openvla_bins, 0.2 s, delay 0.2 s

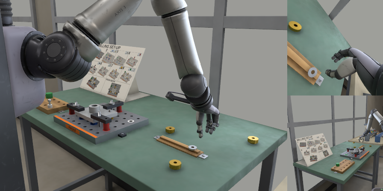R 197 117 861, 0 96 28, 71 -19 67, 34, tips 12 16 104, 20 63 105, 5 62 105, -8 34 55. Base. Camera 421, 0 -96 -28

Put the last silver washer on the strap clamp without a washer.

116 139 128 128 128 128 108 128 128 128 128 128 128 128 128 128 128 128 128 128 128 128
